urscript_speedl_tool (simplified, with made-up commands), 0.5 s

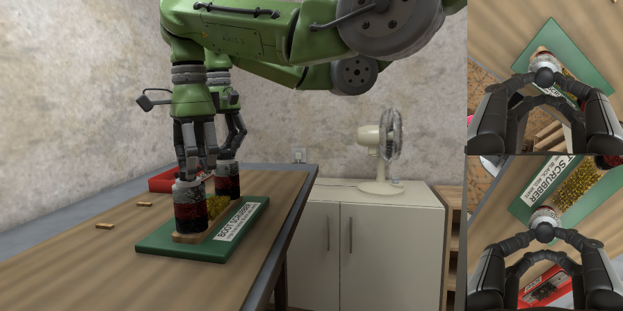R -35 123 726, -1 100 0, -90 -1 -44, 20, tips 17 -18 145, 18 18 146, -18 4 140, -18 -5 140. L -72 123 548, 0 100 0, -37 0 93, 20, tips 19 17 145, 18 -19 145, -18 -5 140, -18 4 140. Base. Camera 267, -1 18 98, 100 6 0

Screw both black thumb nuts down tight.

right: speedl(in_tool([0.000, -0.002, -0.002, 0.00, 0.00, 0.11]), a=5)
right: rq_move(244)
right: set_thumb([0.000, 0.000, 0.000])
right: set_index([0.000, 0.000, 0.000])
right: set_middle([0.000, 0.000, 0.000])
right: set_ring([0.000, 0.000, 0.000])
left: speedl(in_tool([0.000, -0.002, -0.001, -0.01, -0.01, 0.10]), a=5)
left: rq_move(244)
left: set_thumb([0.000, 0.000, 0.000])
left: set_index([0.000, 0.000, 0.000])
left: set_middle([0.000, 0.000, 0.000])
left: set_ring([0.000, 0.000, 0.000])
set_base([0.000, 0.000, 0.000])
